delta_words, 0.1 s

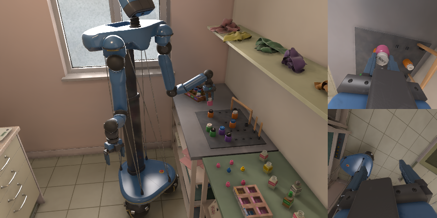R -306 955 1078, 0 100 -7, -70 -5 -71, 94. L 368 934 1780, 13 99 1, 98 -13 14, 35. Base. Camera 1947, -1 50 87, 100 2 0

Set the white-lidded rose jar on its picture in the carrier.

R right 0 L left 15 away 51 tipaway 2 cw 5 close 35 B500500500
